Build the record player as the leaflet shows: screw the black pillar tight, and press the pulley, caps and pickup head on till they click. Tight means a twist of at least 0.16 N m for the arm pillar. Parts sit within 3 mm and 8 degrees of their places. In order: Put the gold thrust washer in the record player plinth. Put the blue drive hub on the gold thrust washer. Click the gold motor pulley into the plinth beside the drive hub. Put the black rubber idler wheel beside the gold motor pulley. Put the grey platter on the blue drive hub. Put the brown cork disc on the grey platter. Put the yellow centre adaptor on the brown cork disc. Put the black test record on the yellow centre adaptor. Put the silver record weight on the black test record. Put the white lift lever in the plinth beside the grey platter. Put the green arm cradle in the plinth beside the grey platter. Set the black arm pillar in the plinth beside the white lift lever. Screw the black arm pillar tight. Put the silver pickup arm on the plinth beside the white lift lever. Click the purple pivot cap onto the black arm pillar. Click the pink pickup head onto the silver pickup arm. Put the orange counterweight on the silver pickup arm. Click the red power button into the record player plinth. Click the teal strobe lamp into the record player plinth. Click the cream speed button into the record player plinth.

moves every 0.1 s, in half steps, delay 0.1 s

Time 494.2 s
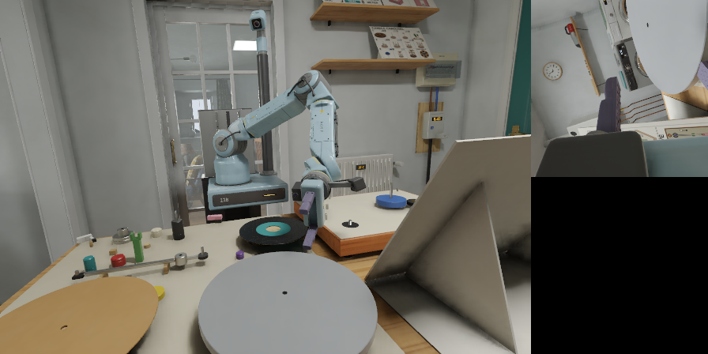C511 R516539358462524411509597522072e541471461

hold
R500522500
R499542498
R494536485
R486518471
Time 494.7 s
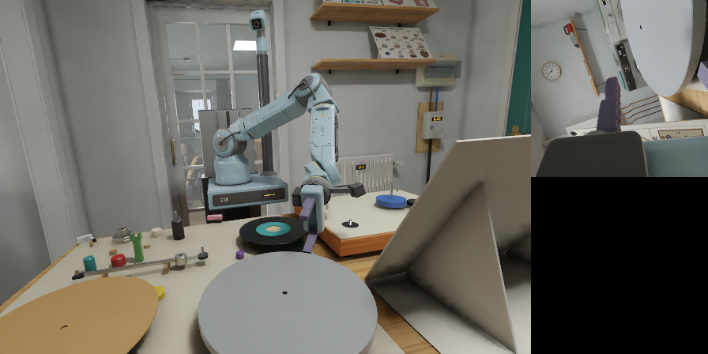C511 R516544358462524411509597522072e542474460

R483510464
R486512467500500500460
R494514485498500501500
R502516506498500501460
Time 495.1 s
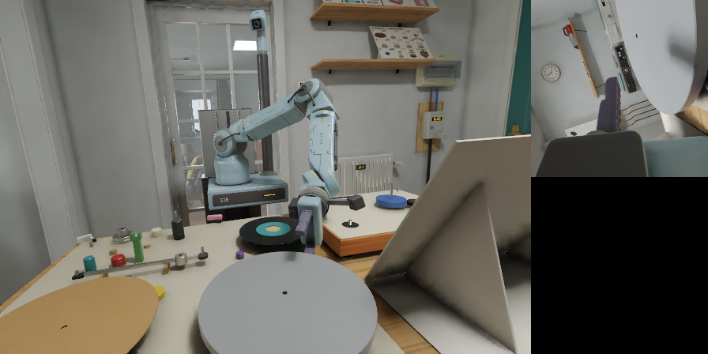C511 R512547351462524411509597522068e540480454

R506518510498500501460
R503516507498500501463
R501508502
hold
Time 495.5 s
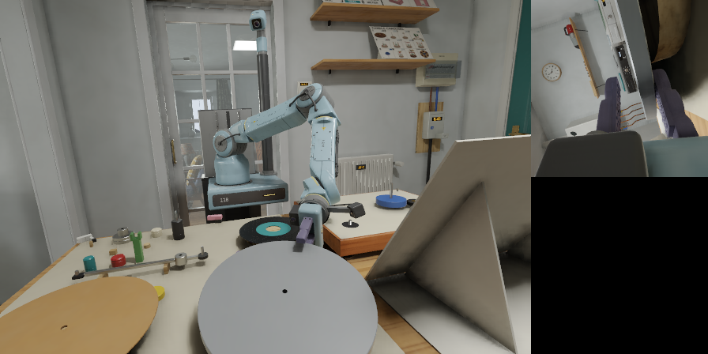C511 R513551352462522410509597520017e541483455

hold
R500500500500500500485
hold
hold
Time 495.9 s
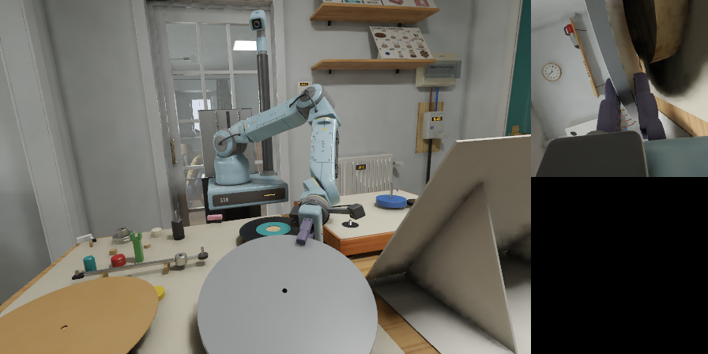C511 R513551352462523410509597521012e541483454

hold
hold
hold
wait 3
R501496502
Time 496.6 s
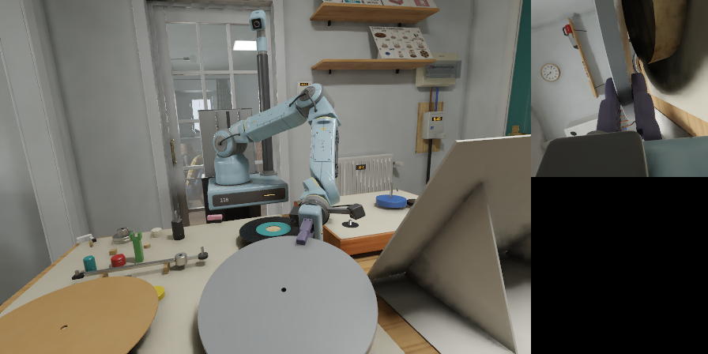C511 R513551352462523410509597522012e541482454

hold
hold
R500498500
R500496500496500502500
R500480500489500505500
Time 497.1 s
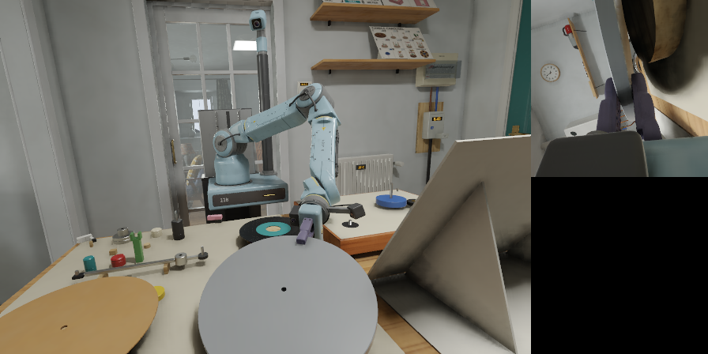C511 R513551352462523411509597522012e541482454

R499462498480500508500
R500454500472500511500
R502448504470498512500
R513440516478496509500
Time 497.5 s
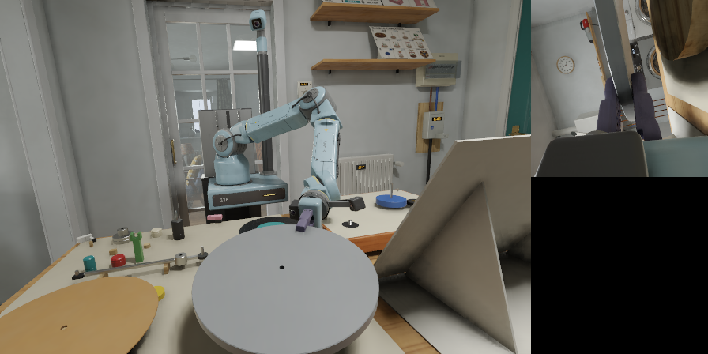C511 R513542352461506408502600505012e545485459

R525436533489494505500
R539432553494490502500
R550436568496488502500
R560446577496486502500
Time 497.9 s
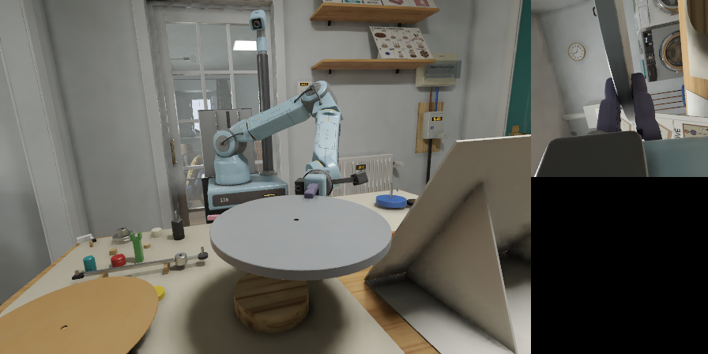C511 R521529363468502405500600502012e548475472

R562464582496486500500
R566484585496484500500
R566498587496484502500
R566508587496484502500
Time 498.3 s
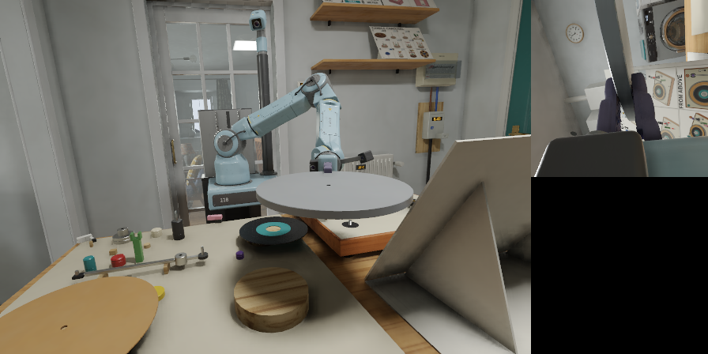C511 R535525381480502402500600502012e551468489

R567514589496484502500
R567516589496484502500
R569514588496482500500
R566514587497482499500e505504569
